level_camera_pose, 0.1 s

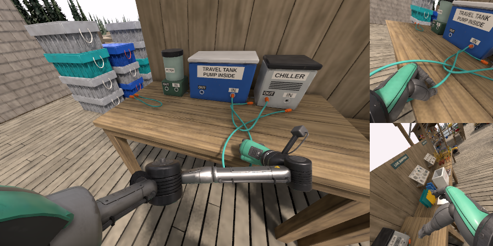R 462 -104 18, 33 39 86, 92 7 -38, 96, tips 15 -12 123, 21 106 124, 4 106 125, -13 107 122, -28 104 102. L 256 410 345, 42 66 62, 83 0 -56, 0, tips 15 -34 125, 16 -54 126, 6 -43 65, -9 -40 58, -21 -40 53. Base. Head 20 30. Camera 425, -3 62 78, 100 6 0
R615474254533539586592507462096t500500500i500500500m500500500r500500500l500500500 L564603336542566562583500444000t500500500i500500500m500500500r500500500l500500500 B500500500 E500500

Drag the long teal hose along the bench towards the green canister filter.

L563601337545566560580500440000t503473489i505527488m500500498r500499499l500500499
